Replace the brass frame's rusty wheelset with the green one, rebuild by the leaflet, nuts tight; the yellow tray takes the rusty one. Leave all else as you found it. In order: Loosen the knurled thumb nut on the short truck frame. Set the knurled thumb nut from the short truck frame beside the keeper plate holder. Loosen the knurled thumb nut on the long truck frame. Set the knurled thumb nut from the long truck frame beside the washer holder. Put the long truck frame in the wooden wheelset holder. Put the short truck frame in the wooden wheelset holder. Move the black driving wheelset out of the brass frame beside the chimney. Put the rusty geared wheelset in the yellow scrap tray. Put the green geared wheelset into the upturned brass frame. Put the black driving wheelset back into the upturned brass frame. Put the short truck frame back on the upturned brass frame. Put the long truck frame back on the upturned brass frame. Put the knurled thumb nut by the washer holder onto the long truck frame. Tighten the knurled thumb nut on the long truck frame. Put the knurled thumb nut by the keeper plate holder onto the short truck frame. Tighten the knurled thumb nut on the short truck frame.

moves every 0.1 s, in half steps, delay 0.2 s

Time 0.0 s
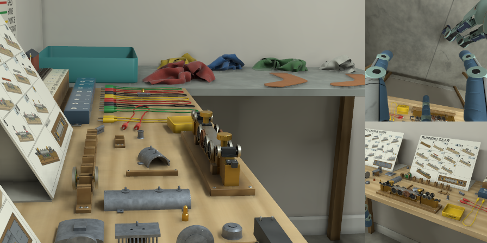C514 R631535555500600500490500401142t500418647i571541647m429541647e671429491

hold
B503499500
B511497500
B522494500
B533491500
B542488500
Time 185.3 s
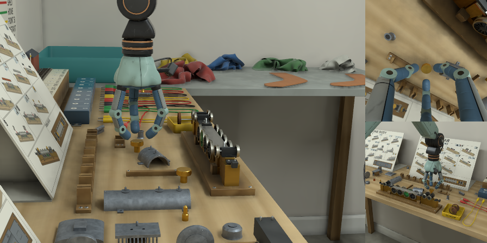C514 R481571500501600500525500403036t500474646i522513647m477513647e550457501

R500518500
hold
R500502500
R500500500
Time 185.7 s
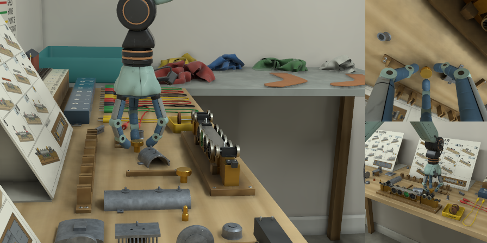C514 R481576500501600500525500403036t500474646i523513647m477513647e548459501

hold
Rt500505500i496498500m505497500
hold
Ri496498500
Rt500505500i495497500m505497500
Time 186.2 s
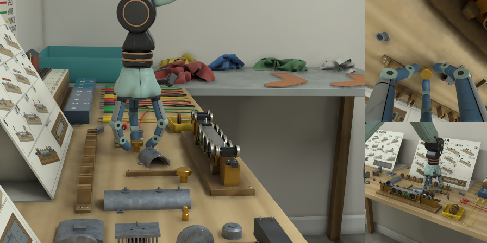C514 R481576500501600500525500403030t500477646i521512647m480512647e548459501

Rt500505500m505497500
Ri495497500m505497500
Rt500501500i499499499m502499499
Rt500504498i493496497m507496496
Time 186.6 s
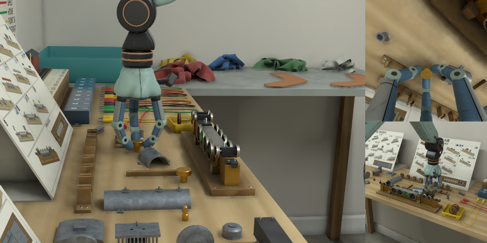C514 R481576500501600500525500403022t500481647i517510647m484510648e548459501

Rt500509496i488494494m512493493
Rt500511494i485492492m514491492
hold
Rt500510495
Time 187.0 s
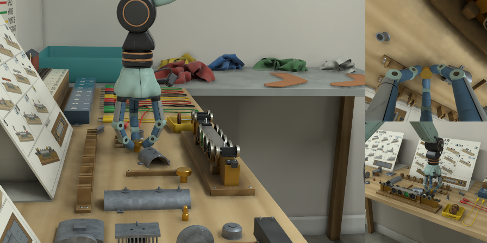C514 R481576500501600500525500403019t500482646i516509647m485509646e548459501

hold
Ri487493493
hold
R500498500
R500484500
R500466500
R500444500
